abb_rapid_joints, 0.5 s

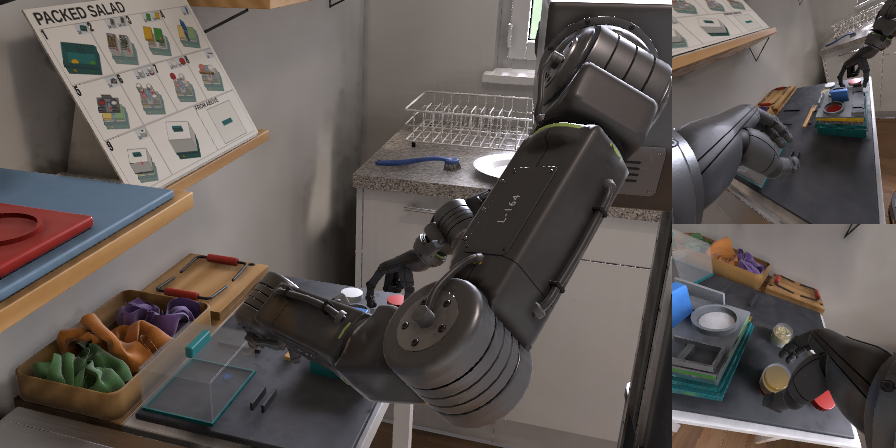R joints -25 40 -22 114 -6 -40 78, 344 -226 49, 12 32 -94, 94 -34 0, 53, tips 12 6 105, 20 72 106, 5 72 106, -8 34 56, -18 33 50. L joints 28 52 -58 102 90 -34 -26, 425 115 148, -14 -36 -92, -62 76 -20, 20, tips 12 -23 105, 20 -55 105, 5 -56 105, -8 -34 55, -18 -33 49. Torso joints 937. Base. Camera 160 960 684, 22 -90 -37, -97 -23 1
T_ROB_R: MoveAbsJ [-25.0,40.5,-22.3,114.1,-6.4,-40.1,77.7], vmax, fine, tool0;
T_ROB_R: g_MoveTo 53.0;
T_ROB_R: Set_thumb [12.2,6.4,104.7];
T_ROB_R: Set_index [20.3,71.9,105.7];
T_ROB_R: Set_middle [5.4,72.1,105.7];
T_ROB_R: Set_ring [-8.1,33.9,55.5];
T_ROB_R: Set_little [-18.1,33.1,50.2];
T_ROB_L: MoveAbsJ [28.0,52.2,-58.4,102.3,90.3,-34.2,-25.5], vmax, fine, tool0;
T_ROB_L: g_MoveTo 20.1;
T_ROB_L: Set_thumb [12.5,-23.0,104.5];
T_ROB_L: Set_index [20.1,-55.3,105.0];
T_ROB_L: Set_middle [4.9,-56.0,105.1];
T_ROB_L: Set_ring [-8.3,-33.9,55.3];
T_ROB_L: Set_little [-18.2,-33.2,49.4];
Set_torso [936.6];
Set_base [0.0,0.0,0.0];

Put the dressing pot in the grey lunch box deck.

T_ROB_R: MoveAbsJ [-24.5,38.8,-22.7,111.7,-7.7,-39.4,77.5], vmax, fine, tool0;
T_ROB_R: g_MoveTo 52.8;
T_ROB_R: Set_thumb [12.3,6.8,104.6];
T_ROB_R: Set_index [20.2,72.1,105.7];
T_ROB_R: Set_middle [5.4,72.3,105.7];
T_ROB_R: Set_ring [-8.8,33.8,55.2];
T_ROB_R: Set_little [-17.9,33.2,50.2];
T_ROB_L: g_MoveTo 19.8;
T_ROB_L: Set_thumb [12.6,-22.8,104.5];
T_ROB_L: Set_index [20.0,-54.7,105.0];
T_ROB_L: Set_middle [4.9,-56.1,105.1];
T_ROB_L: Set_ring [-8.3,-34.0,55.4];
T_ROB_L: Set_little [-18.2,-33.4,49.2];
